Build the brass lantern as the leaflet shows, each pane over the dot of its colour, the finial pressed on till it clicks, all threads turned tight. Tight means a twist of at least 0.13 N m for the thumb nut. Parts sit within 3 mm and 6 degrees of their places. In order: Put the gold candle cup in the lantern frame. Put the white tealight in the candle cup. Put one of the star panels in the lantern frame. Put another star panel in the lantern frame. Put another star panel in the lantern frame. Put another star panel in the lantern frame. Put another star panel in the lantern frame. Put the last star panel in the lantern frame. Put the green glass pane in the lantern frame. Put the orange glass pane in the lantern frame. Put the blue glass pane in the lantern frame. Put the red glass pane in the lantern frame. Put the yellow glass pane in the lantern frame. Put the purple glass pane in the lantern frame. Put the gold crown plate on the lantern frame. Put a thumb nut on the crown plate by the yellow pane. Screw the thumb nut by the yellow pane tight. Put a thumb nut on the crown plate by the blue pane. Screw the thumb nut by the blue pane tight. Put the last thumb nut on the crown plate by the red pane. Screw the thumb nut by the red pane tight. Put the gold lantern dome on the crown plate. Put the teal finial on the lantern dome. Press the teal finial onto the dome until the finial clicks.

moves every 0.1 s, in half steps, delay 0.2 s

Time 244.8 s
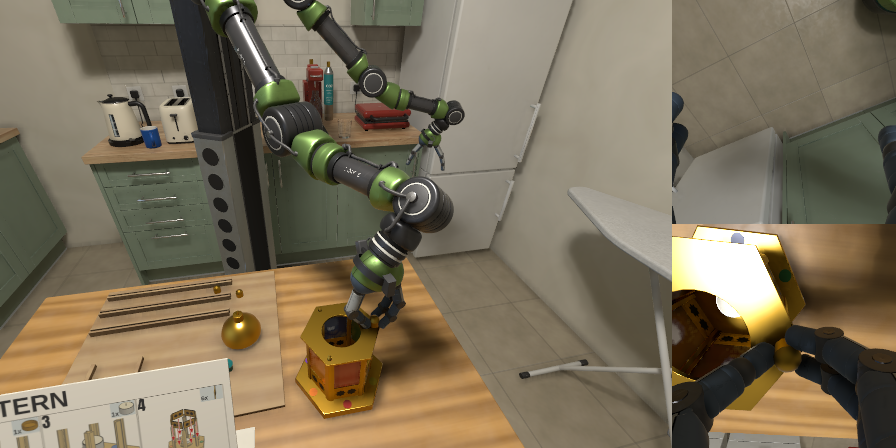C533 R519615348501600500598499517008t500486645i512510645m488513646e480544414 L599632576500600500405500531126t500575645i512426647m488426647e534548571

Rt500498500i500503500m500503500
R496496500t500497499i500504500m500504500
hold
Rt500498500i500503500m500501500
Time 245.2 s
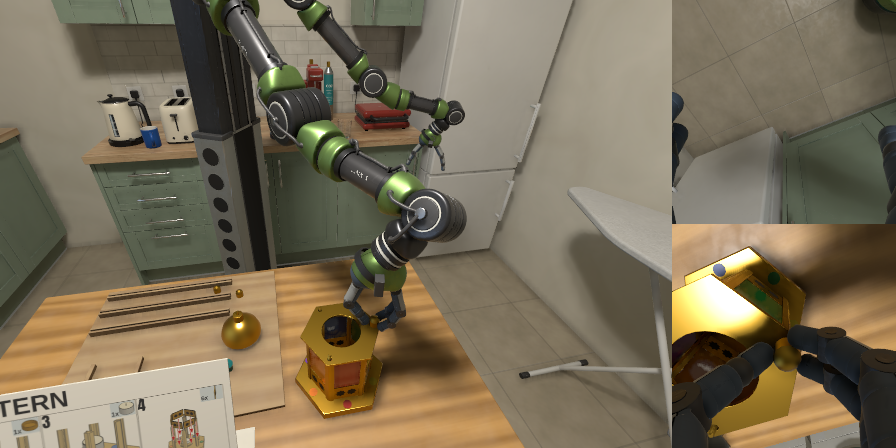C533 R519615349500600500599500490012t500484645i512511646m488516646e481540412 L599632576500600500405500531126t500575645i512426647m488426647e534548571

hold
hold
hold
R496496504t500501500i500499500
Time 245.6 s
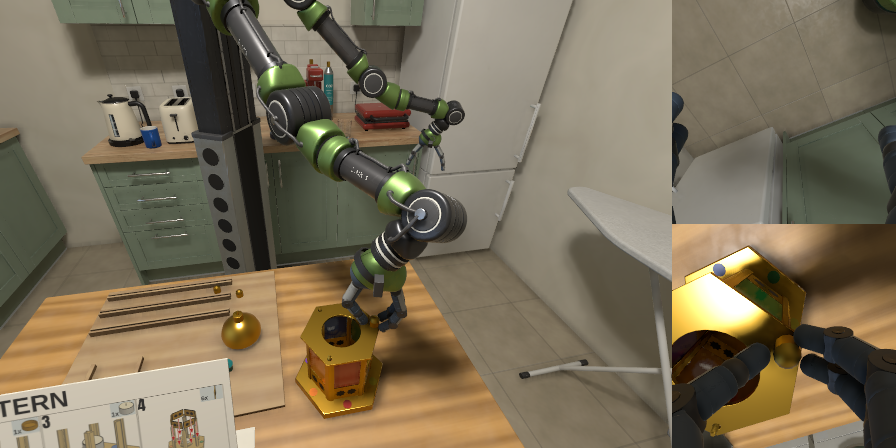C533 R518615348500600500599500489018t500482645i512516646m488518646e481540411 L599632575500600500405500531126t500575645i512426647m488426647e533548571

hold
R496496504
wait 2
R498498502500452500500
R498498502500406500500
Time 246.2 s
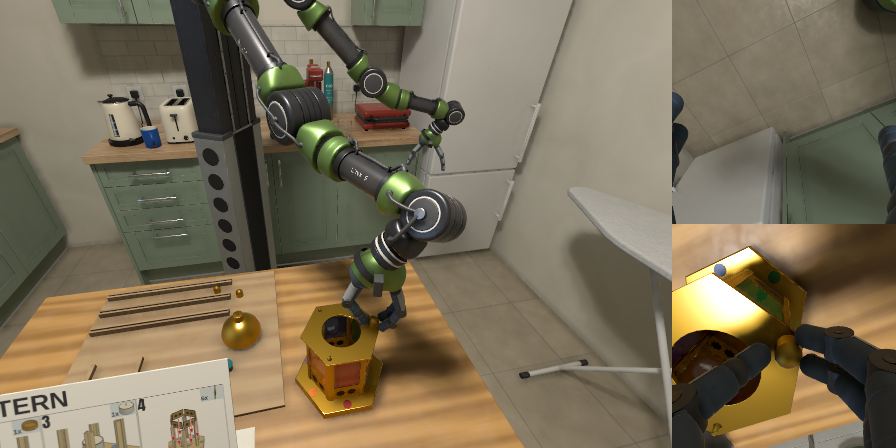C533 R518615348500600500599500489017t500482645i512516646m488518646e481540411 L599632575500600500405500531126t500575645i512426647m488426647e533548571

R498498502500366500500
R496496502500350500500
R496496502500346500500t500499500i500503500m500501500
R496496502498344500500t500498500
